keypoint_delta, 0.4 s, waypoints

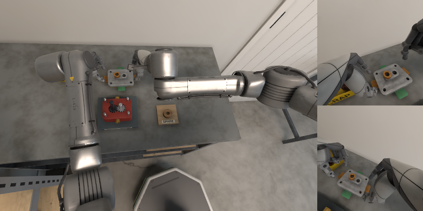R -19 545 382, -27 96 -4, -16 0 99, 29, tips 14 19 134, 17 81 135, 7 47 80, -11 43 71. L -151 580 390, 37 93 4, 12 0 -99, 28, tips 14 -20 134, 16 -81 135, 7 -47 80, -11 -43 71. Base. Camera 1506, 14 91 40, 99 -15 0

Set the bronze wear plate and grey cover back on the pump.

R521542526473491499477491499t500500500i500500500m500500500r500500500 L500501500500499500500499500t500500500i500500500m500500500r500500500 B500500500
